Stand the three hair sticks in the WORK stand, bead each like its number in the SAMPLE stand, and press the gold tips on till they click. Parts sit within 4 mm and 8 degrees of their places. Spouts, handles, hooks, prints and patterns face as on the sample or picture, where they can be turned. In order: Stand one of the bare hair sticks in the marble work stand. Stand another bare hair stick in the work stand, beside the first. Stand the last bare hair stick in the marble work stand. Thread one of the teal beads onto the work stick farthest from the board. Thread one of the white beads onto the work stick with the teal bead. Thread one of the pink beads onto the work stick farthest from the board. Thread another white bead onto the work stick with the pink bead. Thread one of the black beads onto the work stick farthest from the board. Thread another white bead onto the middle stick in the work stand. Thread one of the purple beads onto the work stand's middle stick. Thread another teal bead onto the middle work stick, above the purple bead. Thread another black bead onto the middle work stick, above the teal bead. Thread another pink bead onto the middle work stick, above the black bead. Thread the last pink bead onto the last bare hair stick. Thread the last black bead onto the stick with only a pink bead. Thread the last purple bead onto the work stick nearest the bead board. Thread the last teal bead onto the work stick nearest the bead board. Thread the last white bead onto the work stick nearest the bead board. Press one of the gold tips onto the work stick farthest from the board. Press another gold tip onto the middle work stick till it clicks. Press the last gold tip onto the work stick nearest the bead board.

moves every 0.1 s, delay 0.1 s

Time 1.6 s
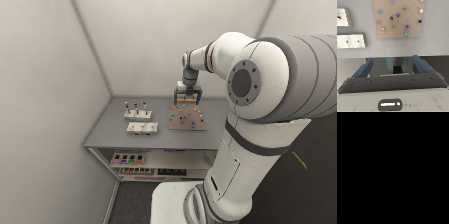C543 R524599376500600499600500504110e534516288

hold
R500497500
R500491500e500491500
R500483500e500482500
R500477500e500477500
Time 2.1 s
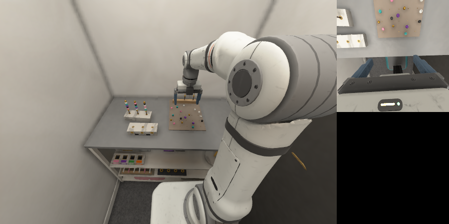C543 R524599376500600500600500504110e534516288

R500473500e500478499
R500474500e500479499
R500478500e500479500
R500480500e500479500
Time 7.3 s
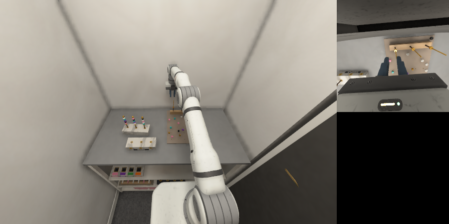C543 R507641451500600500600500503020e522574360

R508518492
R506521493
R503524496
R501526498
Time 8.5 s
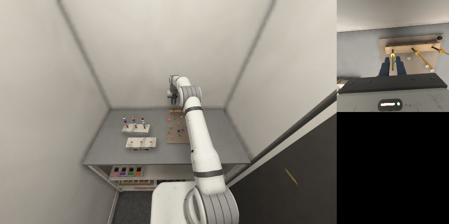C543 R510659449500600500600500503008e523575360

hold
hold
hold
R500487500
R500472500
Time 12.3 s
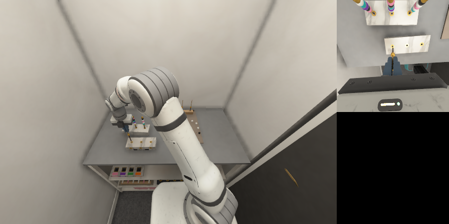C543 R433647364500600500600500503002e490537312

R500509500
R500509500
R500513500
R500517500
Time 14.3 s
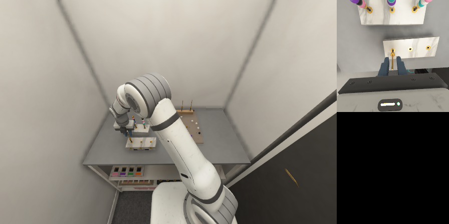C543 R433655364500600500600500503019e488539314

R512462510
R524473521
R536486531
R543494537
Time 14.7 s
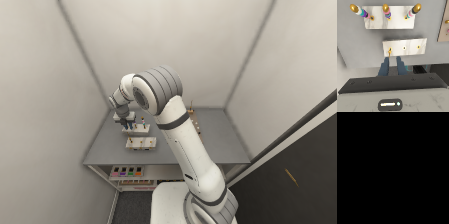C543 R440642370499600500600501503019e496535314

R544496538
R543498537
R543499537501501499500
R543500537
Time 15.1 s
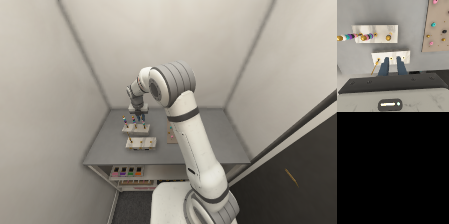C543 R458640386499600500600501503019e504535321

R544500537
R544500537
R543500538
R543500537
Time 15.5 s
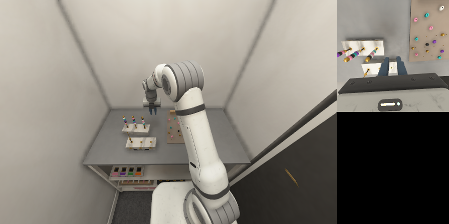C543 R477640402500600500600500503019e511538329

R543500537
R543500537
R543500537
R543500537
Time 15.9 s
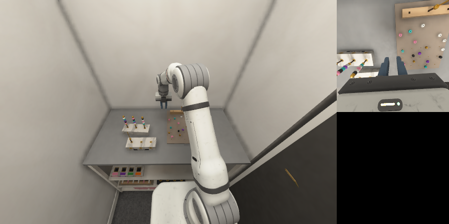C543 R495641418500600500600500503019e519544338

R543501537500501500500
R543501537
R543500537
R543500536
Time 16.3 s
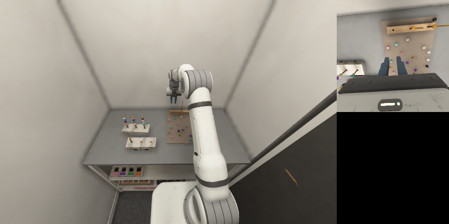C543 R513641434499600500600501502019e527554349

R541501534
R532504527
R522507519
R510505509
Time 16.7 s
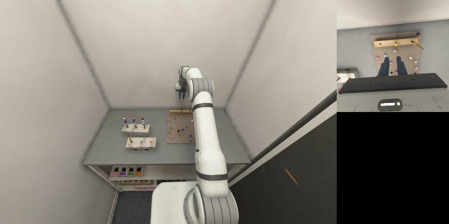C543 R528642447499600500600501502019e533566357

hold
hold
hold
R500500500
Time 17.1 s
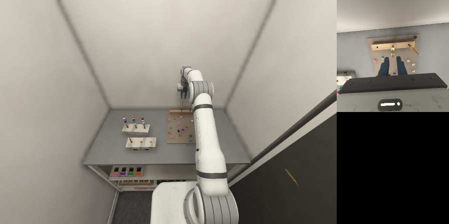C543 R530643449500600500600500502019e534567358

hold
R500505500
R500513500
R500522500
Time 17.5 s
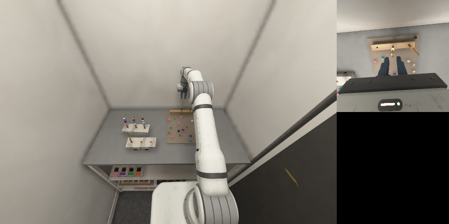C543 R530645449500600500600500502019e534568358

R500528500
R500528500
R500525500
R500518500
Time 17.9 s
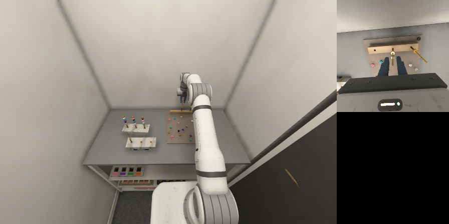C543 R530657449500600500600500502019e534572360

R500508500
hold
R500499499
R500499499500500500480
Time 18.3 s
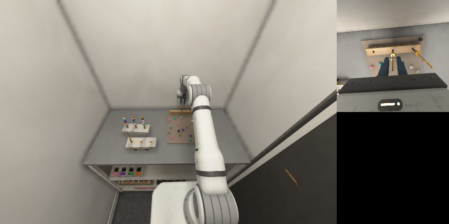C543 R530659449500600500600500502019e534573361

hold
hold
R500500500
hold
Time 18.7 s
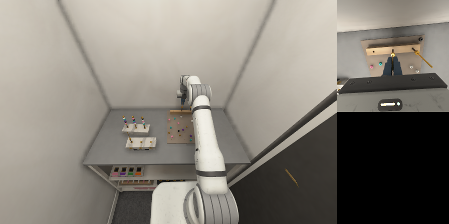C543 R530659449500600500600500502003e534573360

hold
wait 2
R500486500
R500472500
R498461498
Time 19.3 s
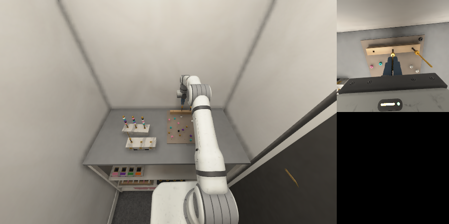C543 R530655449500600500600500502002e534571359

R495461494
R484469484
R473482471
R466491463
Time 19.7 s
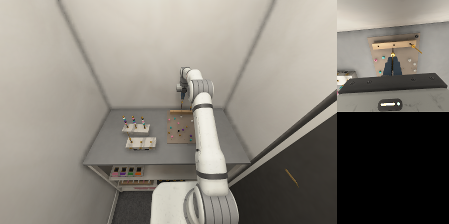C543 R525642444500600500600500502002e531559352

R463496461
R463500461
R462500461
R462499460
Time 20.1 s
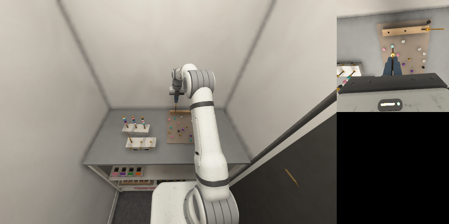C543 R510640428500600500600500502002e524546341

R463499460500499500500
R463500461
R463499461
R463499461
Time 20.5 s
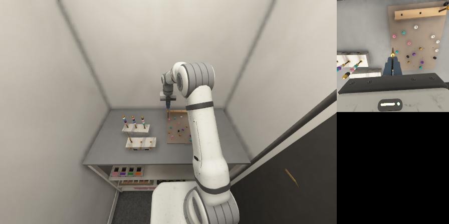C543 R494640411500600501600500503002e517538331

R463499460
R463500461
R463500461
R462499461
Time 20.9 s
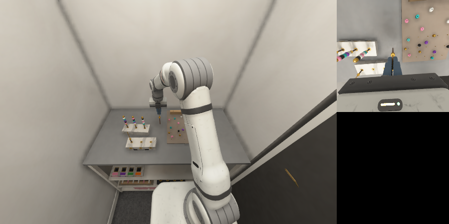C543 R478640394500600501600500503002e511533321

R462499460
R463499460
R463500461499499501500
R465501463
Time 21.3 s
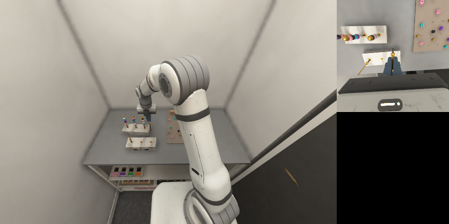C543 R463640377500600501600500503002e506530312

R468503466
R477506476
R486508486
R494507494
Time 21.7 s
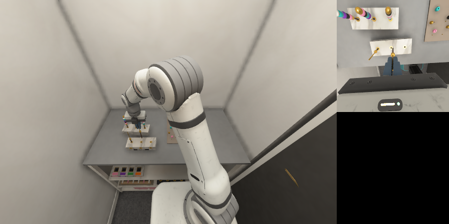C543 R451642365500600500600500503002e502529309

hold
hold
hold
R501507501
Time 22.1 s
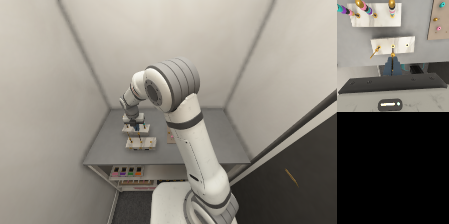C543 R450643364500600500600500503002e501530309

R501514501
R500515501
R500511501
R501509500
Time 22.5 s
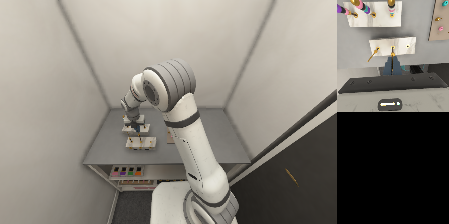C543 R450648364500600500600500503002e499532311

R501509500
R500513500
R500517500
R500519500
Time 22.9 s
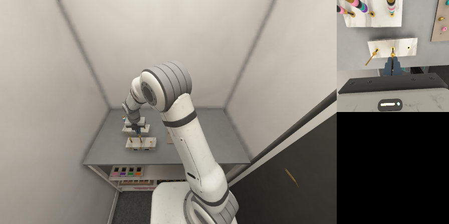C543 R450654364500600500600500503002e497534313

R500517500
R500510499
R500504499
hold
